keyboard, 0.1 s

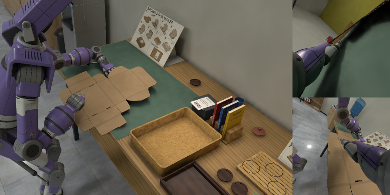R -330 1079 1278, -3 98 19, -10 -19 98, 30, tips 55 104 75, 26 143 97, 4 153 102, -17 145 98. L -173 1127 1661, 43 86 -27, -51 47 72, 29, tips 56 -104 74, 27 -140 101, 4 -154 102, -18 -145 97. Base. Camera 1894, 2 60 80, 100 -4 0

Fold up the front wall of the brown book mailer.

R> d6 f3 w20 i1 e4 x1 L> x1
